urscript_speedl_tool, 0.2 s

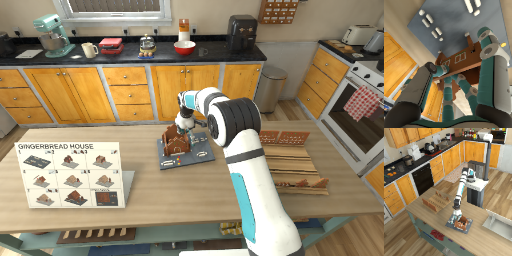R -38 695 717, -8 97 22, -97 -3 -22, 2, tips 0 -9 145, 89 -29 145, 6 7 146, -6 7 146, -89 -29 145. Base. Camera 1674, 0 68 73, 100 0 0

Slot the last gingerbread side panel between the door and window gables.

speedl(in_tool([0.005, 0.000, 0.025, 0.00, 0.00, 0.00]), a=5)
rq_move(232)
set_thumb([0.000, 0.000, 0.000])
set_index([0.000, 0.000, 0.000])
set_middle([0.000, 0.000, 0.000])
set_ring([0.000, 0.000, 0.000])
set_little([0.000, 0.000, 0.000])
set_base([0.000, 0.000, 0.00])
